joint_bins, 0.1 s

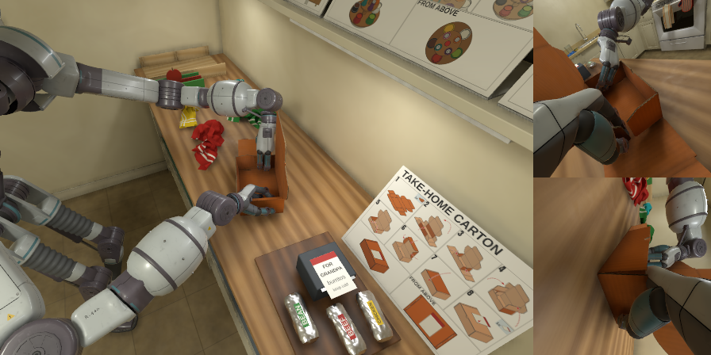R joints 74 43 -63 103 49 -35 -48, 810 -78 887, 77 -2 -64, 2 100 0, 4, tips 19 55 150, 29 79 153, 6 81 153. L joints 79 31 -45 72 89 -86 -62, 794 161 882, -6 -1 -100, 0 100 -1, 0, tips 21 -50 151, 30 -68 154, 6 -70 153. Torso joints 462. Base. Camera 748 -696 1659, 5 71 -70, 100 -6 2

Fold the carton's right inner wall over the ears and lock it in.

128 128 128 128 128 128 128 0 128 128 128 128 128 128 128 128 128 128 128 128 129 128 127 129 0 128 128 128 128 128 128 128 128 128 128 128 128 128
